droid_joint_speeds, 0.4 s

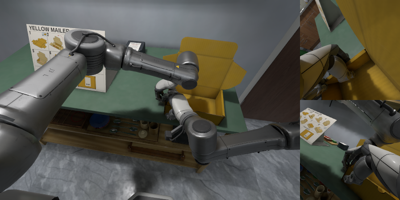R joints 53 46 -94 134 -23 -79 107, 508 -16 76, 45 31 -84, 84 18 52, 48, tips 13 18 134, 25 82 135, 6 83 136, -11 84 131. L joints 85 21 -89 92 82 -98 167, 605 -18 21, -7 -21 -97, -17 -96 22, 10, tips 16 -32 134, 25 -58 135, 7 -58 135, -12 -57 131. Torso joints 625. Base. Camera 128 8 561, 65 8 -76, 12 -99 0

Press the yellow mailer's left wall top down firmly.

[0.00, 0.00, 0.00, 0.00, 0.00, 0.00, 0.00, 0.54, 0.000, 0.000, 0.000, 0.000, 0.000, 0.000, 0.002, 0.002, 0.000, 0.000, 0.000, 0.000, 0.00, 0.00, 0.00, 0.00, 0.00, 0.00, 0.00, 0.74, -0.003, 0.011, 0.000, 0.001, -0.033, 0.000, 0.000, -0.029, 0.000, 0.002, -0.034, 0.000, 0.000, 0.000, 0.000, 0.000]
